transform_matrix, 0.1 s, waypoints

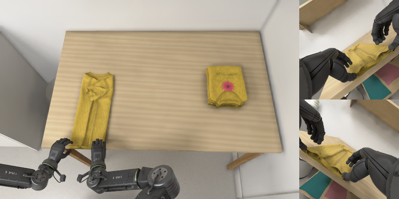R 473 -54 841, 46 21 -86, 87 7 48, 26, tips 12 20 104, 18 59 105, 3 58 105, -10 59 102, -24 61 92. L 468 71 841, 46 -22 -86, -87 7 -48, 26, tips 13 -20 105, 18 -59 106, 3 -58 106, -11 -59 102, -23 -61 91. Base. Camera 239 -361 1952, 40 6 -91, 6 -100 -4
right matrix: -0.166 0.874 0.456 0.473 0.974 0.073 0.214 -0.054 0.154 0.480 -0.864 0.841; gripper: 0.026; thumb: 0.012 0.020 0.104; index: 0.018 0.059 0.105; middle: 0.003 0.058 0.105; ring: -0.010 0.059 0.102; little: -0.024 0.061 0.092
left matrix: -0.167 -0.874 0.457 0.468 -0.974 0.072 -0.217 0.071 0.156 -0.481 -0.863 0.841; gripper: 0.026; thumb: 0.013 -0.020 0.105; index: 0.018 -0.059 0.106; middle: 0.003 -0.058 0.106; ring: -0.011 -0.059 0.102; little: -0.023 -0.061 0.091
base: 0.000 0.000 0.000

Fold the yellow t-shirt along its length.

right matrix: -0.163 0.868 0.468 0.474 0.973 0.062 0.224 -0.051 0.165 0.492 -0.855 0.837; thumb: 0.012 0.020 0.105; index: 0.018 0.059 0.106; little: -0.024 0.060 0.092
left matrix: -0.163 -0.868 0.470 0.469 -0.973 0.061 -0.225 0.068 0.166 -0.493 -0.854 0.837; gripper: 0.027; thumb: 0.012 -0.020 0.105
base: -0.001 0.000 0.000
